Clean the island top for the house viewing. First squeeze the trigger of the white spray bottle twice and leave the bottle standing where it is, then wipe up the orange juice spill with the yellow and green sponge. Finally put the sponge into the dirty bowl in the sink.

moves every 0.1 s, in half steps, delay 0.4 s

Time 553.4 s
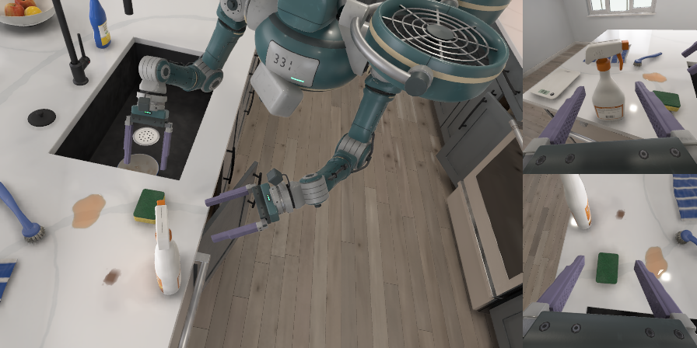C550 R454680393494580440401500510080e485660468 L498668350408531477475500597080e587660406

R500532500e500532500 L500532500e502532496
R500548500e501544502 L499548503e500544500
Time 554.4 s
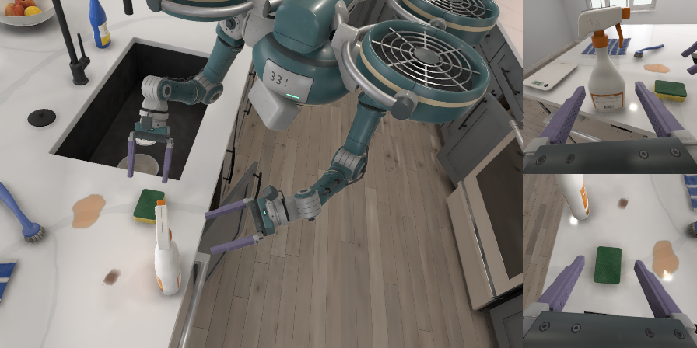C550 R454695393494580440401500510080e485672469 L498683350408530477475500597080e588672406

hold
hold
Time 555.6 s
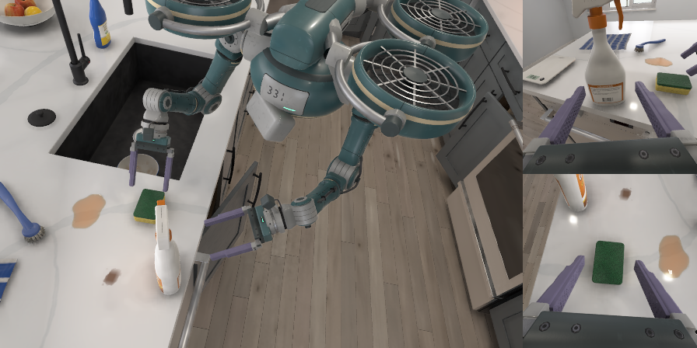C550 R454704392495580440400500509080e485682469 L498690350408530477475500597080e588682406

R498542487
R500532488500498500467
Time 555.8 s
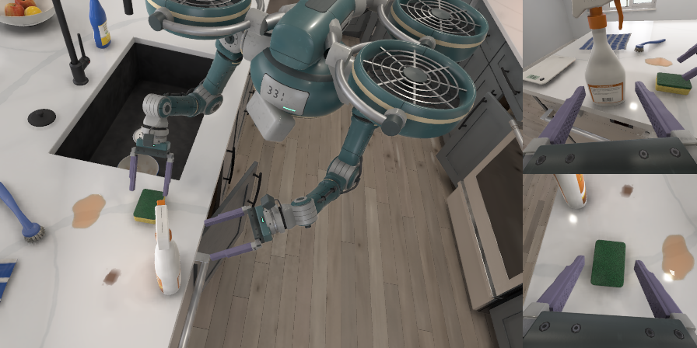C550 R454708391495580440400500509080e486683469 L498690350408530477475500597080e588682406

R500522493
R501512497
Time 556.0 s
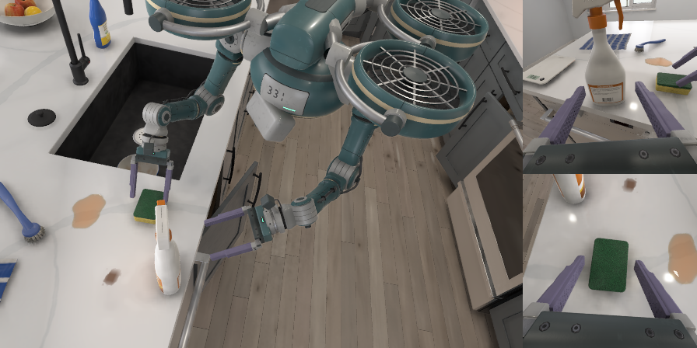C550 R454714389495580440400500508080e487683468 L498690350408530477475500597080e588682406

hold
hold
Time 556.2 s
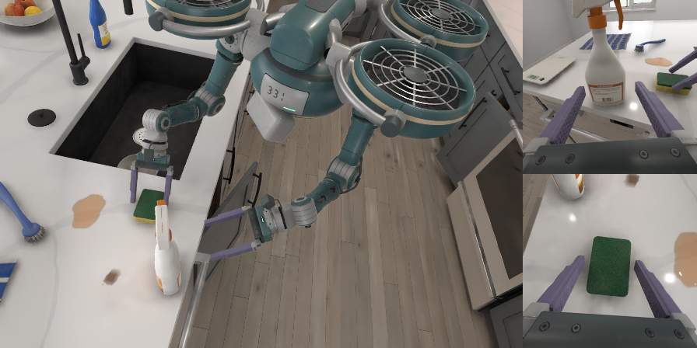C550 R453718388495580440400500508080e488683468 L498690350408530477475500597080e588682406

hold
hold
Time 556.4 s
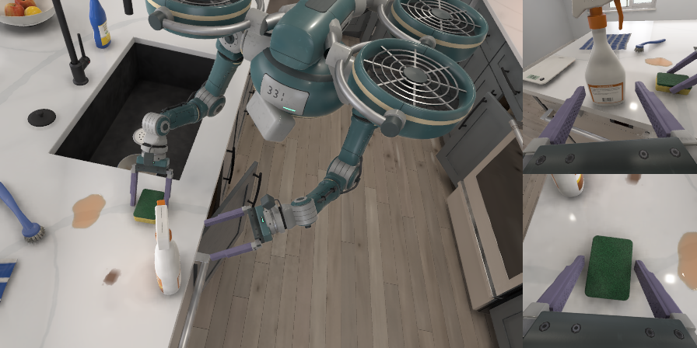C550 R453720387496580440400500507078e488683467 L498690350408530477475500597080e588682406

R500502500500500500495
hold
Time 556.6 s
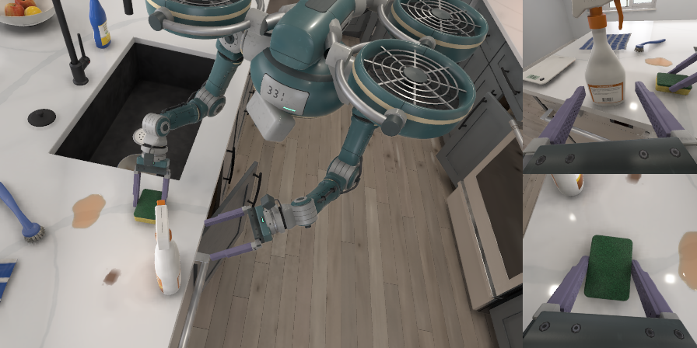C550 R453720387496580440400500507061e488683467 L498690350408530477475500597080e588682406

R500502500500500500490
R500500500500500500490
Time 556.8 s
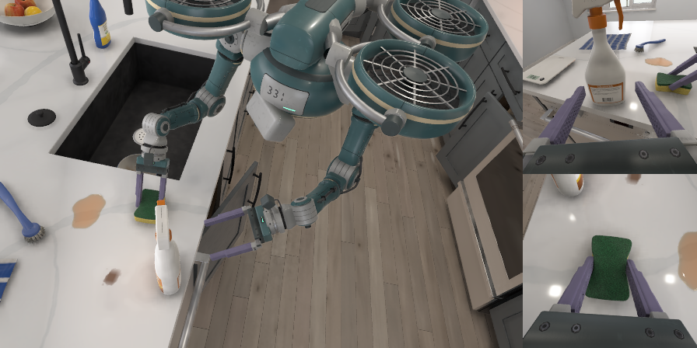C550 R453720387496580440400500507049e488683467 L498690350408530477475500597080e588682406

R500502500500500500506
hold
